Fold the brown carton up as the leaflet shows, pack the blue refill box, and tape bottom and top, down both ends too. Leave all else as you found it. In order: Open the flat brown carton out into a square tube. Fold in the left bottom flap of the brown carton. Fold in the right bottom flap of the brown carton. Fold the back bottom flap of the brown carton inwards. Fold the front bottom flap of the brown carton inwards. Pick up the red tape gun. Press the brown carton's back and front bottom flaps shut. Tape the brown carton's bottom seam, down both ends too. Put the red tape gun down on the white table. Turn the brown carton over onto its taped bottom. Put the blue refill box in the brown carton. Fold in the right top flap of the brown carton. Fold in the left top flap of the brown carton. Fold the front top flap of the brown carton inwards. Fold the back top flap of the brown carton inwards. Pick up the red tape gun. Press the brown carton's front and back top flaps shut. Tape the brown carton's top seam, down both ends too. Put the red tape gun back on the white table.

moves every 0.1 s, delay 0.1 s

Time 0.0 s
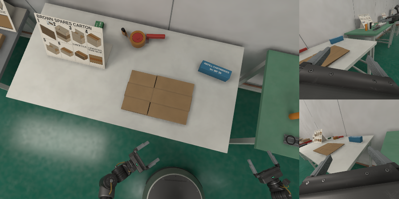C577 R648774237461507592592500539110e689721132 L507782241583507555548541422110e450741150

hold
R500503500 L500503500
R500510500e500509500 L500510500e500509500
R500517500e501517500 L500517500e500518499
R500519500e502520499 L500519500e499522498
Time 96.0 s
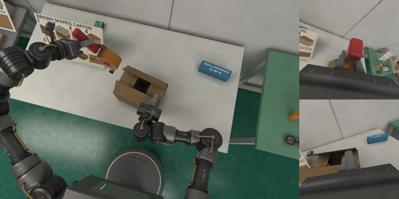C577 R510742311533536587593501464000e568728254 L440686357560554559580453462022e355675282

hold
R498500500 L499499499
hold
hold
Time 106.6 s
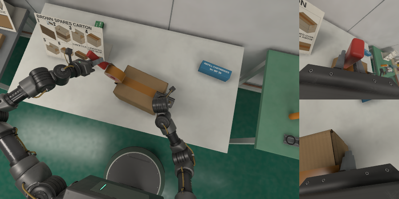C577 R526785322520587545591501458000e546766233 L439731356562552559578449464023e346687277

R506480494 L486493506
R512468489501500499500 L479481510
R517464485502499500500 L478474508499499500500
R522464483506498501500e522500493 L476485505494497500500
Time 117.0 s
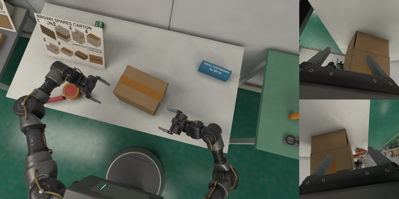C577 R521784287428562533458500409110e595756210 L441784323571562467542500591110e370718289

L512498500
L500500500
hold
hold
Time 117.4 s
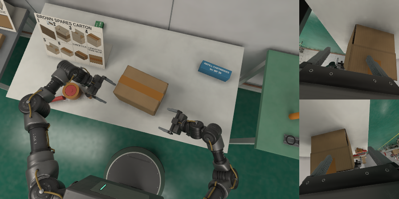C577 R521783287429562533458500409110e595756210 L442784323571562467542500591110e372718290

hold
B501500500
B510500500
B525500500
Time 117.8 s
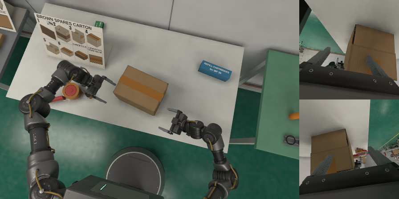C577 R522783288429561534458500409110e595756212 L443783325571562468542499591110e372718291

B539500500
B546500500
B545500500
B536500500
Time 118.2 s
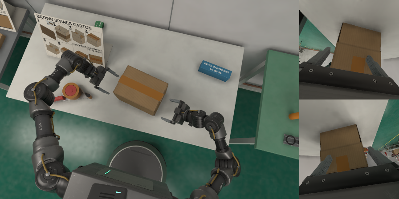C577 R527784308428562533458499409110e600756229 L448785344571562467542500591110e376718308

B520500500
hold
hold
hold
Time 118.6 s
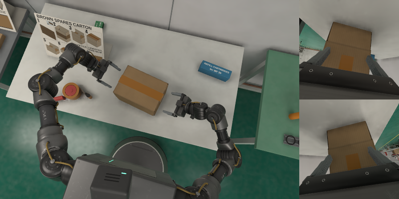C577 R527783309428562533458500409110e601756234 L449784346571562467542500591110e378718313

hold
hold
hold
hold
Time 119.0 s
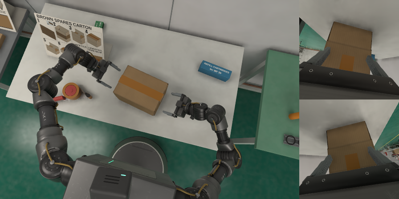C577 R528784310428562533458499409110e601756233 L449784347571562467542500591110e378718313

R492501501 L507501496
R485505506500501500500 L515504495500501500500
R482507509500502500500 L518506495500502500500
R484506508 L517505496500502500500
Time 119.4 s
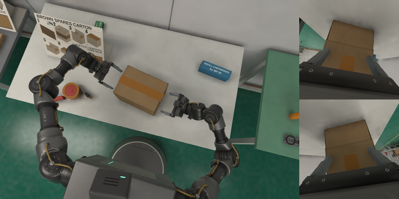C577 R523785312429561534457500410110e598758236 L453785345571562466543500590110e380720314

R487504505 L513502496
R489501504 L510500496
R492501503 L508500496
R492500504 L509501496
